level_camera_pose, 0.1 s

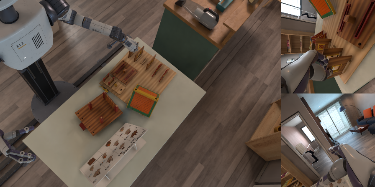R -298 962 160, 94 30 18, 23 -14 -96, 96, tips 15 -12 123, 21 106 124, 4 106 125, -13 107 122, -28 104 102. L 141 1485 958, 36 80 48, -71 -10 70, 0, tips 17 -41 124, 22 -58 124, 5 -55 122, -10 -40 66, -22 -39 60. Base. Camera 1581, 12 92 37, 99 -13 0
R426741290594530518523486404096t500500500i500500500m500500500r500500500l500500500 L535871489536580548429490570000t500500500i500500500m500500500r500500500l500500500 B500500500

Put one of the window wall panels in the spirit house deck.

Lt501477490i499508497m500509495r500501500
